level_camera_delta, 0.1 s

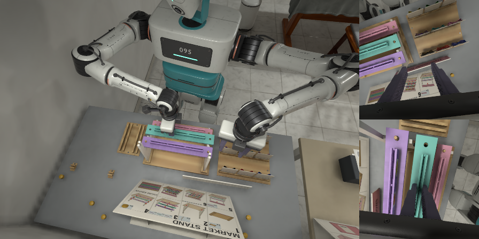R -52 773 346, -1 100 0, 18 0 98, 13. L 173 657 217, 0 100 0, 94 0 -34, 60. Base. Camera 1730, -2 88 47, 100 2 0

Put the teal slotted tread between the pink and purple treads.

R500514500500500500487 L500500500500500500500 B500500500
